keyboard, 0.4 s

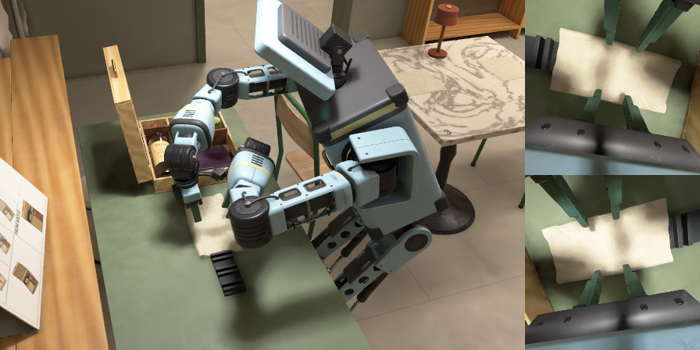R -154 1131 1239, 15 99 4, 30 0 -95, 38. L -62 1141 1267, -36 93 -11, -30 0 95, 39. Base. Camera 1192, 2 62 78, 100 -3 0

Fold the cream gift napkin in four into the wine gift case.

R> a2 f7 L> d1 f5 w1
